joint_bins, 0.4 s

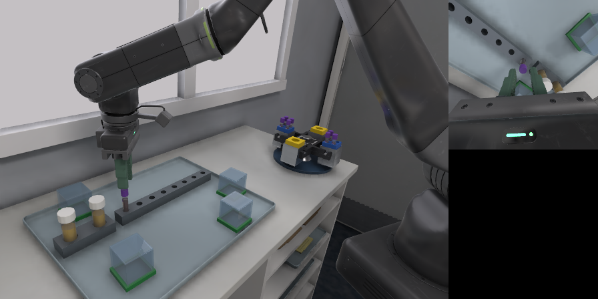R joints -60 54 61 0 65 -9, 431 510 933, 0 0 -100, -93 36 0, 25. Torso joints 484. Base. Camera -130 561 1264, 81 -41 -42, -41 -91 8

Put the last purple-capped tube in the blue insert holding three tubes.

128 134 130 128 119 128 58 128 128 128 128
